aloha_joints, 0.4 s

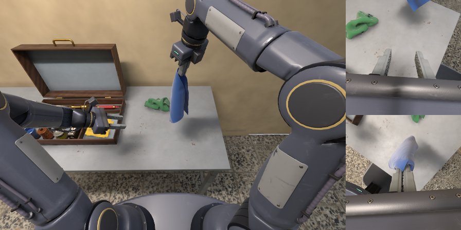R joints -40 29 -16 66 -6 80 -18, 511 -33 463, 18 17 -97, 68 -73 0, 2. L joints 9 25 -23 111 57 56 -135, 456 231 233, 35 -70 -62, -90 -44 0, 44. Torso joints 592. Base. Head 0 52. Camera 49 1 800, 62 0 -79, 0 -100 0
[0.163, 0.434, -0.394, 1.945, 0.988, 0.972, -2.363, 0.40, -0.696, 0.507, -0.282, 1.157, -0.101, 1.402, -0.312, 0.02, 0.592, 0.000, 0.000, 0.000, 0.000, 0.901]

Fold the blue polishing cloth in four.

[0.138, 0.442, -0.371, 1.964, 1.004, 0.935, -2.363, 0.40, -0.750, 0.519, -0.341, 1.173, -0.134, 1.369, -0.066, 0.00, 0.592, 0.000, 0.000, 0.000, 0.000, 0.901]
